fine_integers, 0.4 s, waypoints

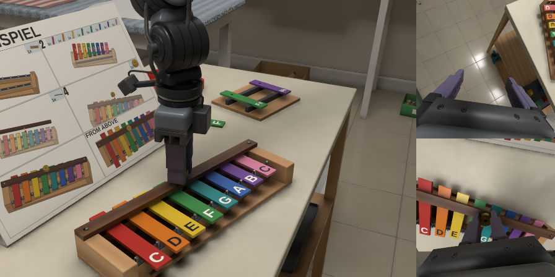R 598 -333 71, 0 0 -100, -85 -53 0, 24. L 456 93 164, 40 -15 -91, -26 -97 5, 94. Base. Camera 1030 160 474, -63 -62 -47, -71 70 2
59770,-33256,7069,27426,-15287,0,2421,45618,9309,16406,29485,-3713,6427,9400,0,0,0

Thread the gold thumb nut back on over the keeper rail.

59761,-33264,6786,18358,-25535,35,2,45645,9337,16419,29487,-3714,6429,9400,2,-2,1
